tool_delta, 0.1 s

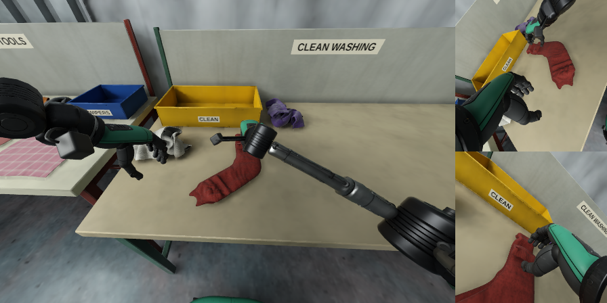R 59 357 435, 0 93 38, 2 -38 93, 45, tips 15 17 124, 21 77 125, 4 77 125, -12 77 122, -27 79 110. L -194 283 251, 0 100 -1, -59 0 -80, 48, tips 15 -15 125, 21 -79 125, 4 -78 125, -13 -79 122, -27 -81 109. Base. Head 3 32. Camera 1235, -1 68 73, 100 1 0

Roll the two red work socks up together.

R499506494515501500501t500500500i500500500m500500500r500499500l500500500 L500500500500500500501t500500500i500500500m500499500r500500500l500501500
